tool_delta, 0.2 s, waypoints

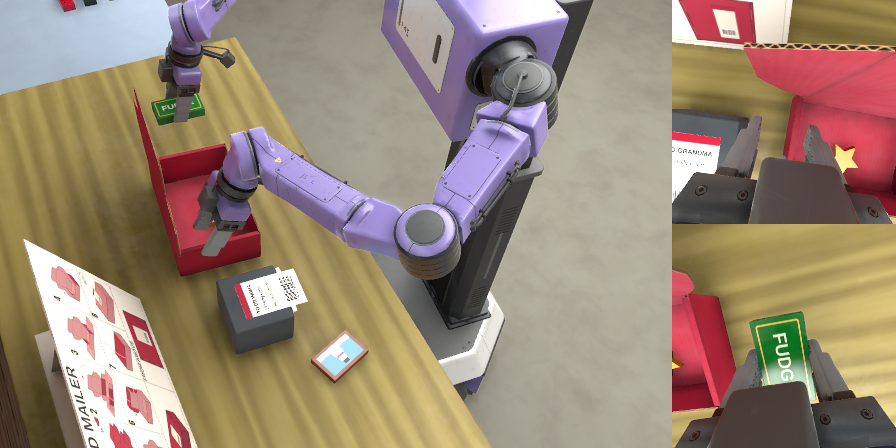R -254 1160 1225, -19 98 -8, -39 0 92, 54. L -154 1137 867, -40 91 -15, -35 0 94, 51. Base. Camera 2044, 5 78 62, 100 -7 0

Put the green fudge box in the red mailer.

R515431497500500502498 L500500500 B500500500
